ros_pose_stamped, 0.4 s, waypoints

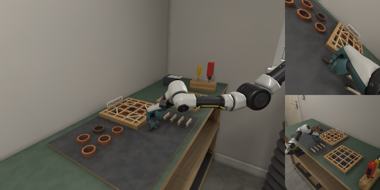R 651 -288 29, 0 0 -100, 76 -65 0, 1, tips 15 40 124, 21 57 124, 3 55 124, -10 40 66, -21 39 59. Base. Camera 776 415 469, -9 -93 -36, -99 11 -2
pose: {position: {x: 0.6509, y: -0.2883, z: 0.0290}, orientation: {x: 0.907, y: 0.421, z: -0.001, w: 0.001}}
gripper: {position: 0.0008}
thumb: {thumb_x: 0.0154, thumb_y: 0.0402, thumb_z: 0.1242}
index: {index_x: 0.0211, index_y: 0.0570, index_z: 0.1241}
middle: {middle_x: 0.0027, middle_y: 0.0552, middle_z: 0.1244}
ring: {ring_x: -0.0099, ring_y: 0.0400, ring_z: 0.0661}
little: {little_x: -0.0212, little_y: 0.0393, little_z: 0.0592}
base: {forward: 0.0000, left: 0.0000, turn_left: 0.000}

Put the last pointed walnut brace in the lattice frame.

pose: {position: {x: 0.6354, y: -0.3165, z: 0.0677}, orientation: {x: 0.921, y: 0.390, z: 0.005, w: -0.004}}
gripper: {position: 0.0000}
thumb: {thumb_x: 0.0157, thumb_y: 0.0548, thumb_z: 0.1185}
index: {index_x: 0.0207, index_y: 0.0499, index_z: 0.1214}
middle: {middle_x: 0.0036, middle_y: 0.0485, middle_z: 0.1209}
ring: {ring_x: -0.0099, ring_y: 0.0400, ring_z: 0.0658}
little: {little_x: -0.0213, little_y: 0.0398, little_z: 0.0588}
